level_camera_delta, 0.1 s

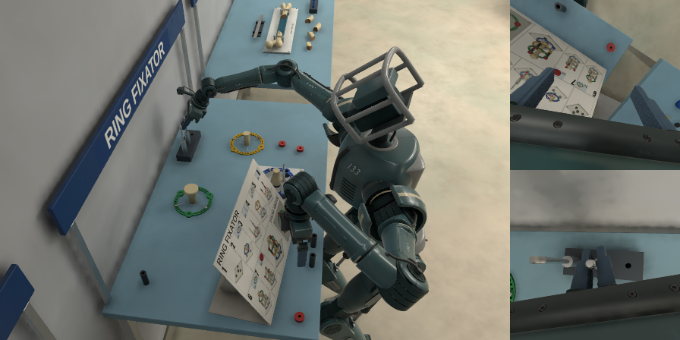R -323 1122 1436, -58 82 -6, -10 0 100, 7. L 81 949 708, 0 100 0, 13 0 -99, 110. Base. Camera 1245, -2 69 72, 100 3 0

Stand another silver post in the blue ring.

R500496500500500500493 B500500500
